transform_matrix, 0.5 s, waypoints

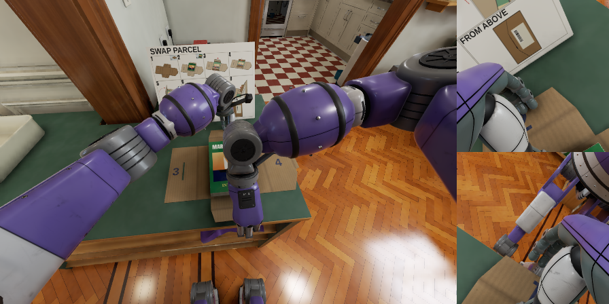R 295 -61 52, 21 -1 -98, -97 -9 -21, 58, tips 15 10 124, 21 83 125, 4 83 125, -12 84 122. L 619 -36 28, -28 -12 -95, -96 -1 28, 59, tips 15 -10 124, 21 -83 125, 4 -86 126, -13 -84 122. Base. Camera 169 -4 474, 61 -3 -79, -5 -100 0
right matrix: 0.086 -0.974 0.212 0.295 -0.996 -0.089 -0.005 -0.061 0.024 -0.210 -0.977 0.052; gripper: 0.058; thumb: 0.015 0.010 0.124; index: 0.021 0.083 0.125; middle: 0.004 0.083 0.125; ring: -0.012 0.084 0.122
left matrix: 0.041 -0.960 -0.277 0.619 -0.993 -0.008 -0.121 -0.036 0.114 0.280 -0.953 0.028; gripper: 0.059; thumb: 0.015 -0.010 0.124; index: 0.021 -0.083 0.125; middle: 0.004 -0.086 0.126; ring: -0.013 -0.084 0.122
base: 0.000 0.000 0.000

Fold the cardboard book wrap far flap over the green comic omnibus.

right matrix: 0.086 -0.974 0.208 0.299 -0.996 -0.089 -0.004 -0.066 0.022 -0.207 -0.978 0.043; gripper: 0.068; thumb: 0.015 0.002 0.124; index: 0.021 0.091 0.125; middle: 0.004 0.091 0.125; ring: -0.012 0.091 0.122
left matrix: 0.044 -0.953 -0.301 0.617 -0.992 -0.007 -0.123 -0.035 0.115 0.304 -0.946 0.020; gripper: 0.062; index: 0.022 -0.082 0.125; middle: 0.004 -0.092 0.128
